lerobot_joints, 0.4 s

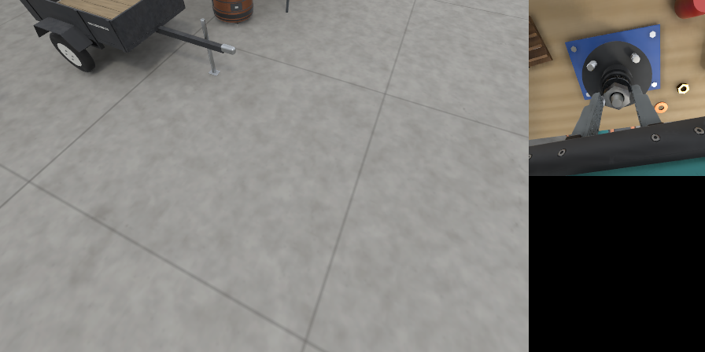R joints 21 -1 101 0 81 152, 603 -211 967, 0 0 -100, 12 -99 0, 42. Base. Camera -3080 -2258 1798, 42 23 -88, 49 -87 0
{"j1.pos": 21.3, "j2.pos": -1.4, "j3.pos": 100.6, "j4.pos": 0.0, "j5.pos": 80.6, "j6.pos": 152.0, "grip.pos": 38, "forward.pos": 0.0, "left.pos": 0.0, "turn_left.pos": 0.0}

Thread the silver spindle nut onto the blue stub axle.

{"j1.pos": 21.3, "j2.pos": -1.3, "j3.pos": 100.4, "j4.pos": 0.1, "j5.pos": 80.8, "j6.pos": 93.7, "grip.pos": 43, "forward.pos": 0.0, "left.pos": 0.0, "turn_left.pos": 0.0}
